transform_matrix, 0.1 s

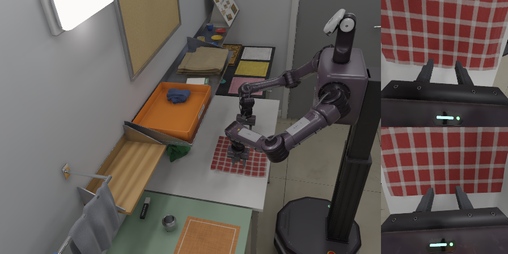R 491 -117 58, 3 17 -98, 100 5 4, 46. L 482 147 56, 0 -17 -99, -100 0 0, 46. Base. Camera 258 1483 1324, 27 -76 -59, -96 -28 -8
right matrix: -0.057 0.998 0.030 0.491 0.984 0.051 0.171 -0.117 0.170 0.039 -0.985 0.058; gripper: 0.046
left matrix: -0.004 -1.000 0.002 0.482 -0.986 0.004 -0.169 0.147 0.169 -0.002 -0.986 0.056; gripper: 0.046
base: 0.000 0.000 0.000

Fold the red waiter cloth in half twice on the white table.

right matrix: -0.039 0.999 -0.002 0.499 0.984 0.038 0.173 -0.116 0.173 0.005 -0.985 0.052
left matrix: 0.029 -1.000 0.004 0.489 -0.985 -0.029 -0.171 0.145 0.171 0.001 -0.985 0.051
